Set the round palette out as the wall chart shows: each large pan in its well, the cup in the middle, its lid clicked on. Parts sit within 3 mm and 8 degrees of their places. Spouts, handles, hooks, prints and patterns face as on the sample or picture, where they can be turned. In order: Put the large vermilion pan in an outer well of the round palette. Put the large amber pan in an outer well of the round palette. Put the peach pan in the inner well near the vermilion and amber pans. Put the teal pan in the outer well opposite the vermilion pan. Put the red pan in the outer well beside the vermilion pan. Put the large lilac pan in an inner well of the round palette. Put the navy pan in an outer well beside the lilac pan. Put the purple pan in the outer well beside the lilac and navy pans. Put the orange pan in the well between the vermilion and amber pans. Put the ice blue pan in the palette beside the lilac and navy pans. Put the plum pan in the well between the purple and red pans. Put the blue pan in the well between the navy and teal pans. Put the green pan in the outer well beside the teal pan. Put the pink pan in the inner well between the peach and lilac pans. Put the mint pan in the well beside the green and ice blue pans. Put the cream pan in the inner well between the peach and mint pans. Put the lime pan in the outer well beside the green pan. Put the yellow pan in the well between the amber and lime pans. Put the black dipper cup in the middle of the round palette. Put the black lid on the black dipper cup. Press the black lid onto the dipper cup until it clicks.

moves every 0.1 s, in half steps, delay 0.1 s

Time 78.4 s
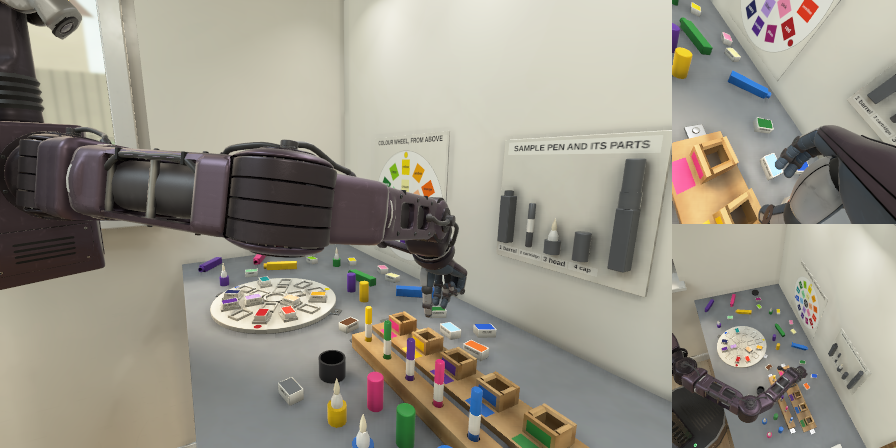C511 R545568390498600502566500575036t512515605i520563605m505564606r492534555l482533550e486512323

R575532475498528496500
R546534484498520496500
R521526494498512498500
hold
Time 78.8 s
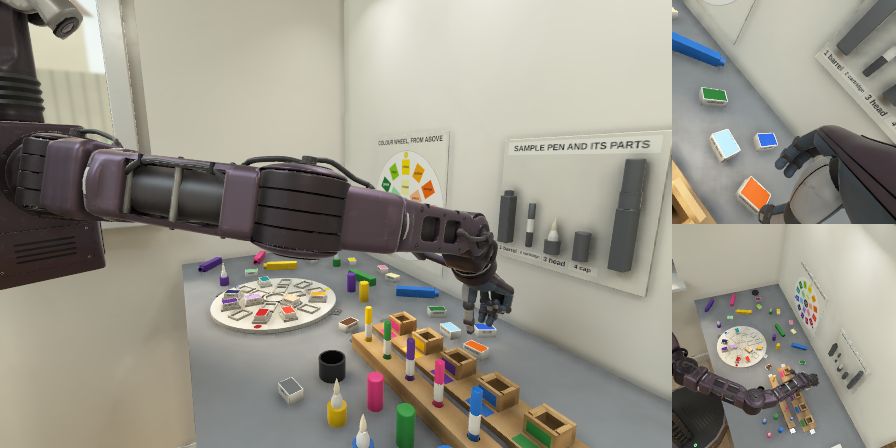C511 R560574385499600501579500561036t512515605i520563605m505564606r492534555l482533550e489515332

hold
hold
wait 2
R496498502
hold
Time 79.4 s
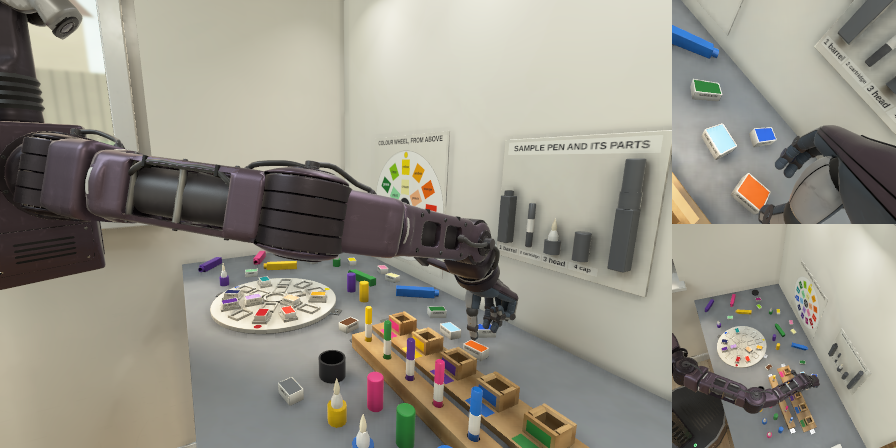C511 R561576384500600500581500559036t512515605i520563605m505564606r492534555l482533550e489516333

hold
R498498502
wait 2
R496508502
R494518501500502500500
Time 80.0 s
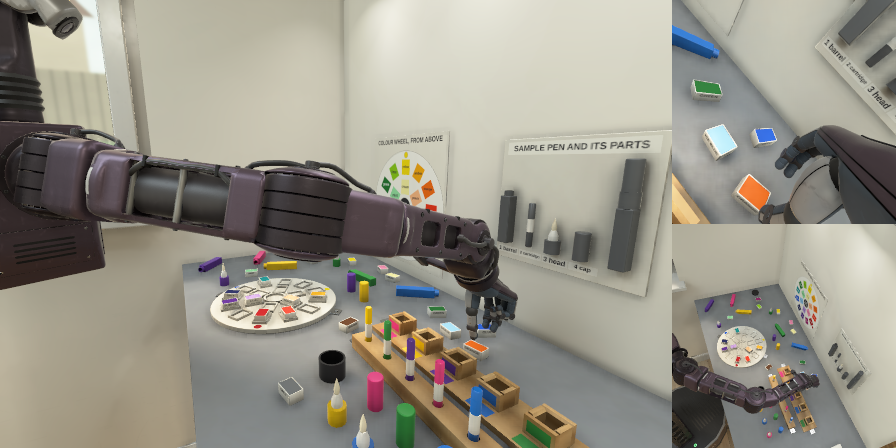C511 R561576385500600500581500559036t512515605i520563605m505564606r492534555l482533550e490516333

R494528501
R494530501
R496528502500500498500
R498522502t500505500i500496500m500494500
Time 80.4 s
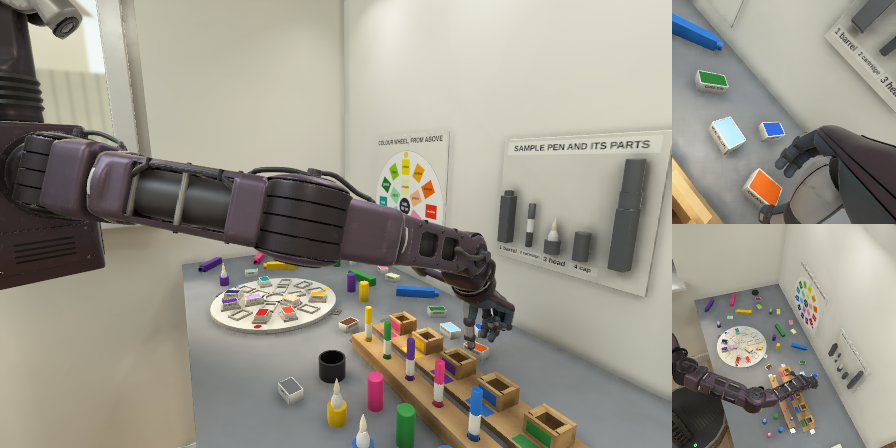C511 R560582385500600500581500559036t512515605i520563605m505564606r492534555l482533550e489518334

R498516500
R498508500t500505500i500496500m500494500
Rt500505500i500496500m500494499
Rt500504500i500496500m500494500
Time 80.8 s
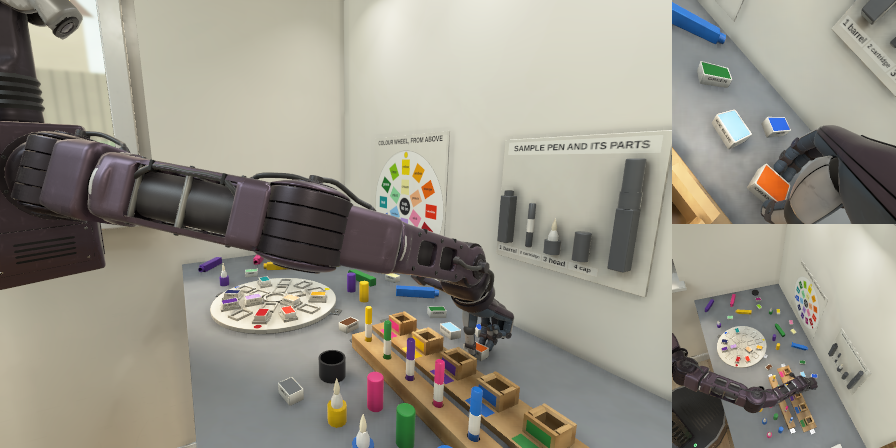C511 R561584385500600500581500559026t512519605i520559605m505557606r492534555l482533550e489519335

Rt500505500i500496500m500494500
Rt500500499i500496500m500500499
Ri500496500m500501499
R496492500t500505499i500499500m500496499e500490498
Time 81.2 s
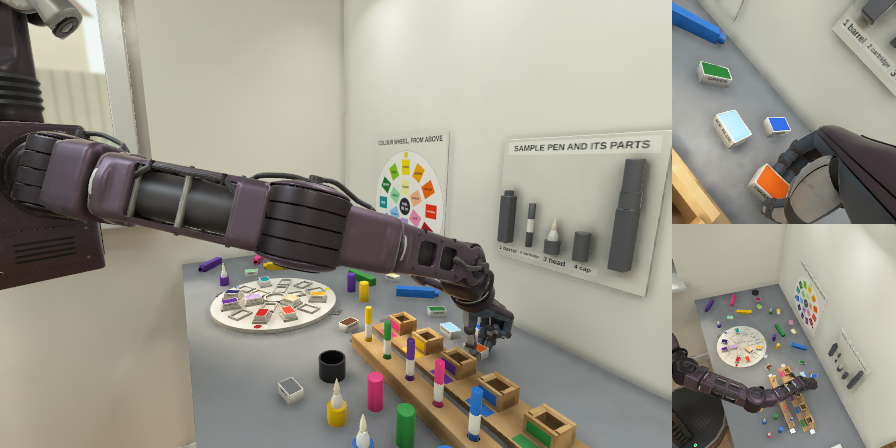C511 R561584385500600500581500559022t512520604i520554605m505555605r492534555l482533550e489519335

R496476502t501512498i499498499m500493498r500500499l500500499
R485452507t502517496i499496498m500491497r500500497l500500498
R466430517500496500500t502517496i499493498m500491497
R441430529500492500500l500500498
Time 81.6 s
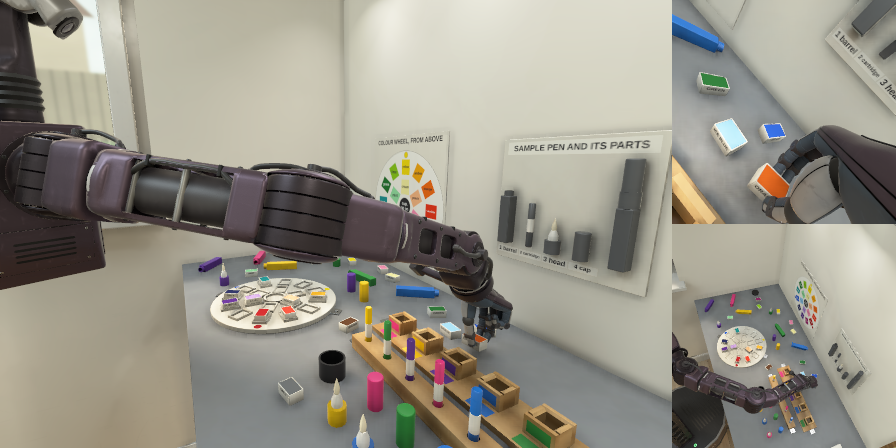C511 R559579386500600500581500559020t513522604i520555605m506554606r492534554l482533548e489517334

R418448542500490500500r500500498l500500498
R403470551500488500500t500516496m499490496r500500498
R394488556500486502500r500500498l501501498
R392496556500486502500
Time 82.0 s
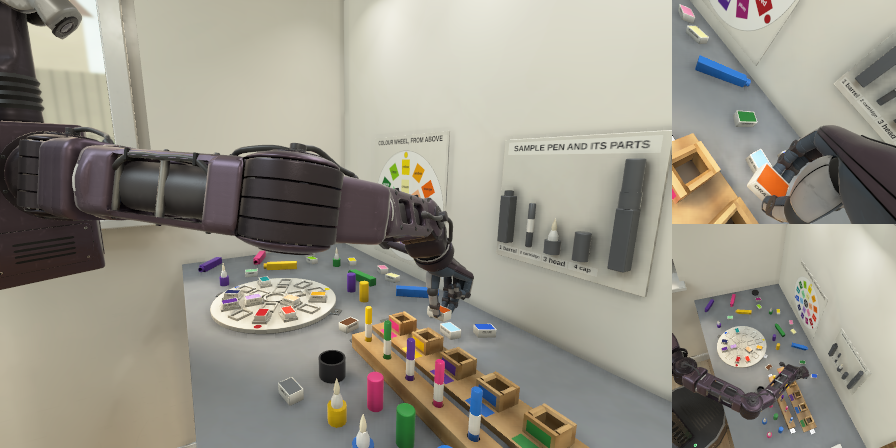C511 R541569395501600500576499565019t513522605i520554605m506554606r492533551l482534546e487512325

R392500556500486502500t501516495r500500498l500501498
R392500556500488500500
R392500556500488500500e505500511
R392500558500486502500i499494498r500501498l500501499e508498519
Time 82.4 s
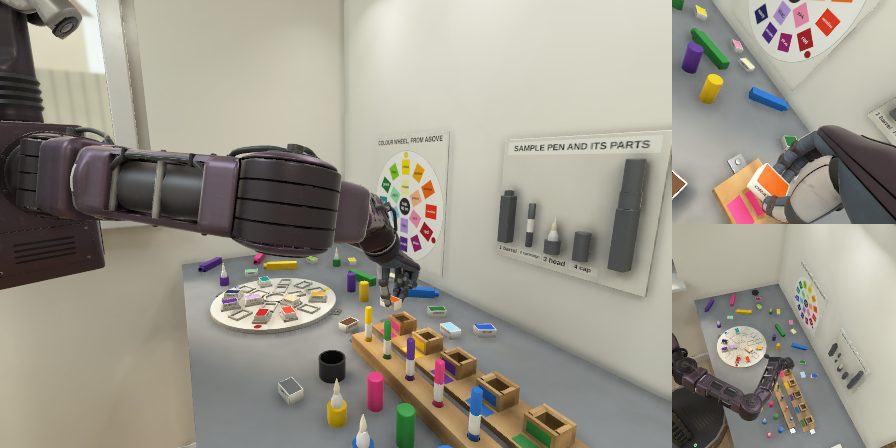C511 R523570405501600500571500571019t513522605i520554605m506554606r492533549l482534544e487512325

R394498558500486502500
R394500556500486502500
R394502556500486500500
R396510554500488500500r500501499
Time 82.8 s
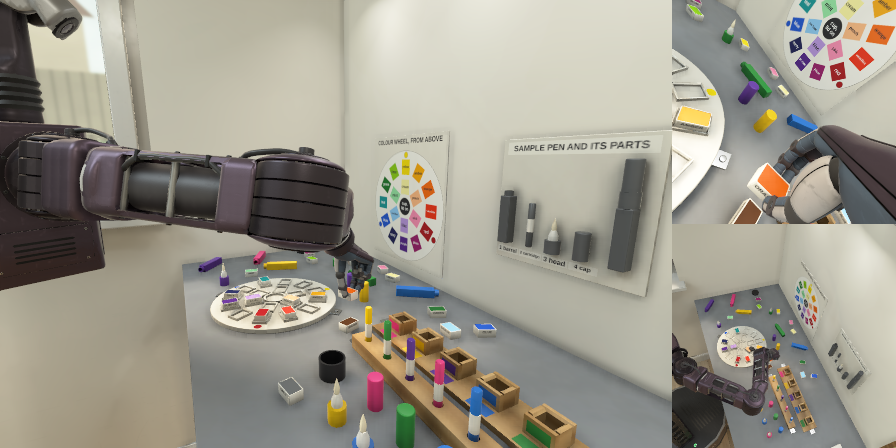C511 R500570417500600500563500578019t513522605i520555605m506554606r492534548l482535543e490513332

R401522553500488500500
R420532541500490502500e509518551
R449534525500492502500
R475526512
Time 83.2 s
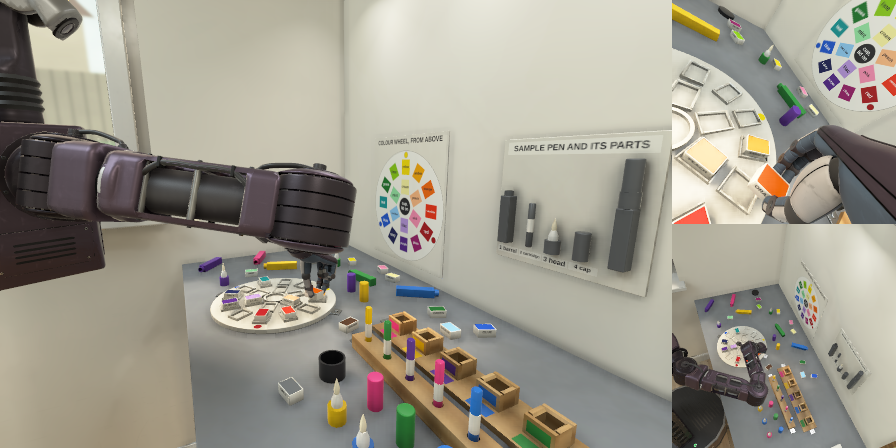C511 R484575426500600500558500582019t513522605i520555605m506554606r492535547l482535543e491517343

hold
R496502502500498500500
hold
hold
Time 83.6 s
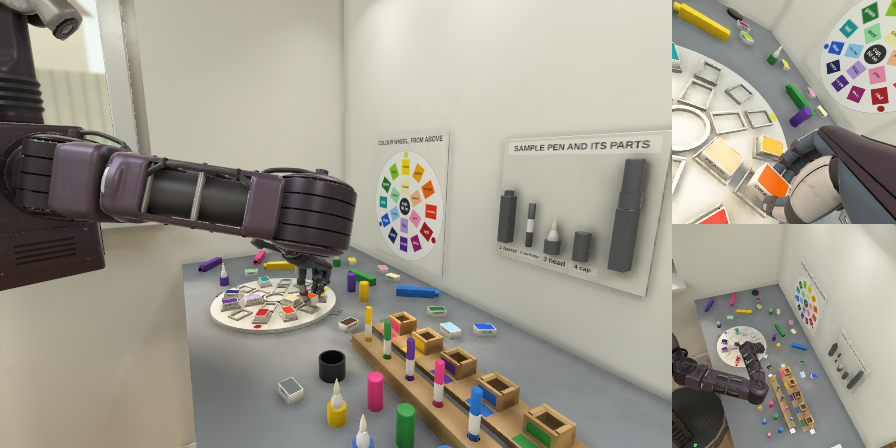C511 R483577426500600500557500582019t513522605i520555605m506554606r492535547l482535543e491518344

R498506502502496496500
R496512502503492492500
R496516502501492492500
R496514502501494494500
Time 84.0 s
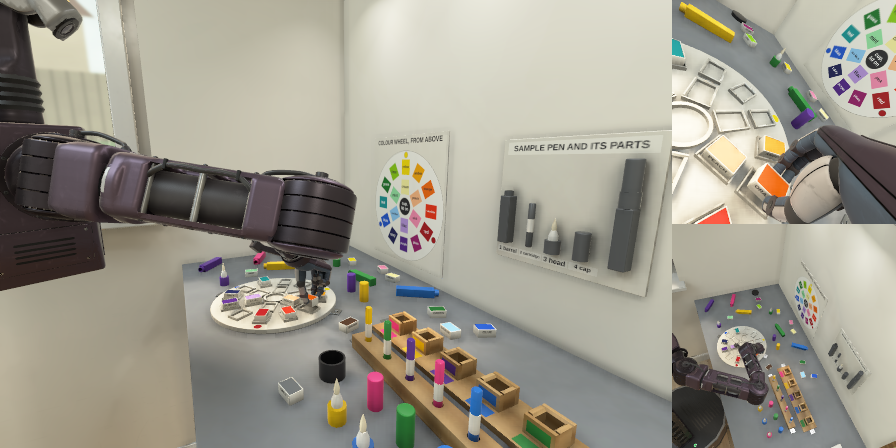C511 R483579426503600501553498585019t513522605i520555605m506554606r492535547l482535543e491519344

R498512500
R498510500
R500508500t500515496m499489495r499501500
R498506500t500512497i500496499m499492496
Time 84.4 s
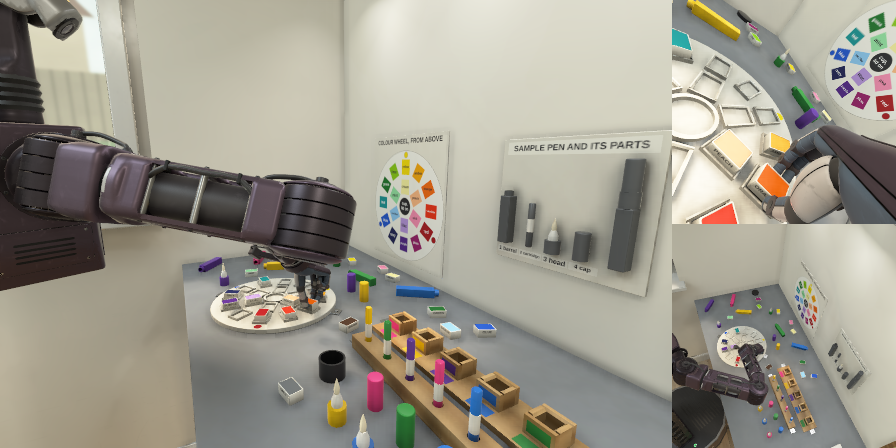C511 R483581426504600501552497585019t513522605i520554605m506553606r492535547l482535543e491520344

Rt500504499i500499500m500497499r500501500
R498502500t500499500i500501500m500502500r501499500
Rt500497500i500503500m500504500
Rt500496500i500505500m500505500
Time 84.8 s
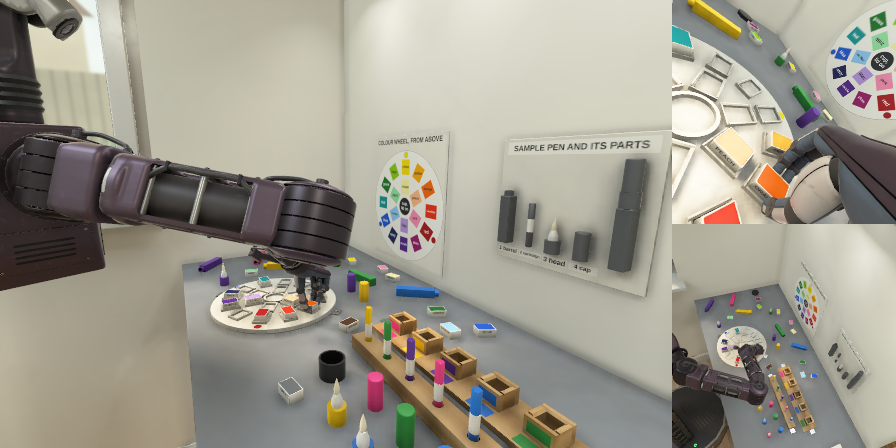C511 R483581426504600501552497585022t513520605i520556605m505555606r492535547l482535543e491521344

Rt500492500i500509500m500510500r500499501l500499503
Rt500495500i500506500m500507500r499499505
R498500502t500498500l500499503
hold
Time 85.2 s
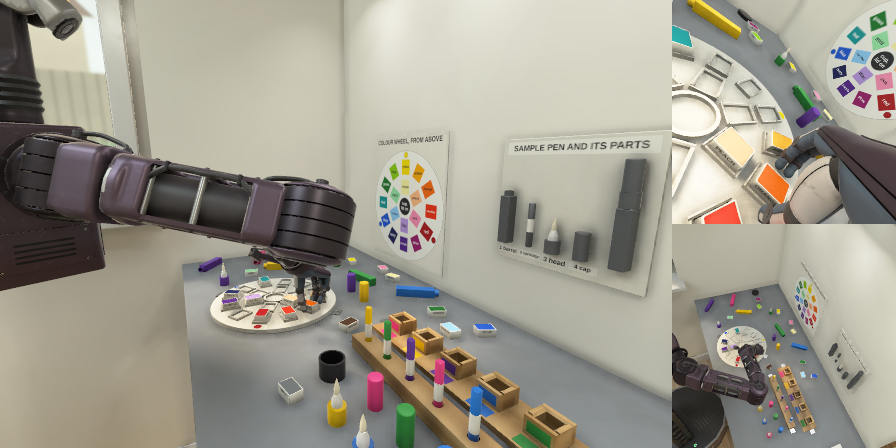C511 R483582426504600501552497585037t513514605i520563605m505564606r492534550l482534546e491521344

R500492500r500500502l501498503
R500480500r500500502
R516464496500504500500
R541454488500508502500r500500502l500500501
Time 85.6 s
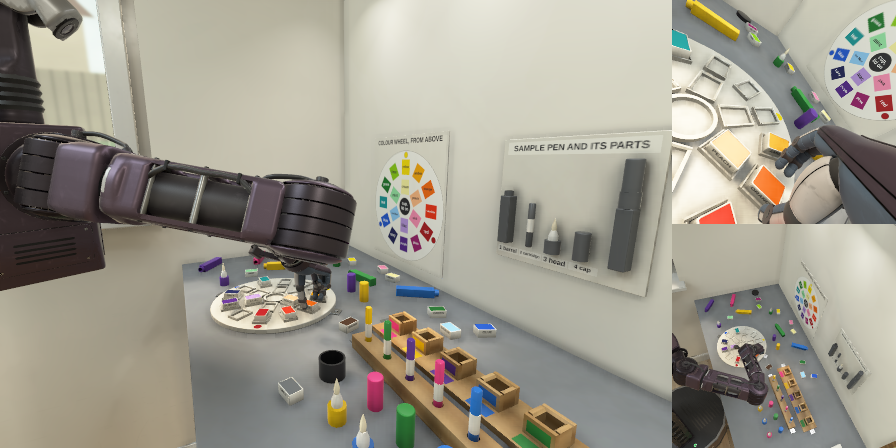C511 R484578426504600501553497585036t513515605i520563605m505564606r492534554l482532549e491519343

R570456479502516504500l500500501
R591466470503524506500
R600482467505528509500r500500501
R606490466505530509500
